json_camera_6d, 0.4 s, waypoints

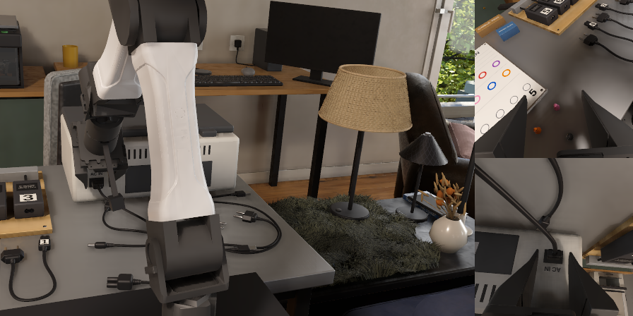R -263 47 1039, -31 41 86, -93 6 -37, 41. L -766 142 589, 20 30 93, 90 31 -29, 75. Camera 1270, 8 -94 -34
{"right": {"position": [-0.263, 0.047, 1.039], "rotation": [0.206, 0.908, -0.365, -0.928, 0.062, -0.367], "gripper": 0.041}, "left": {"position": [-0.766, 0.142, 0.589], "rotation": [0.376, -0.903, 0.208, 0.904, 0.309, -0.295], "gripper": 0.075}}

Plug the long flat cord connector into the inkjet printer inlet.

{"right": {"position": [-0.263, 0.047, 1.039], "rotation": [0.206, 0.908, -0.365, -0.928, 0.062, -0.367], "gripper": 0.058}, "left": {"position": [-0.766, 0.142, 0.589], "rotation": [0.376, -0.903, 0.208, 0.904, 0.309, -0.295], "gripper": 0.075}}
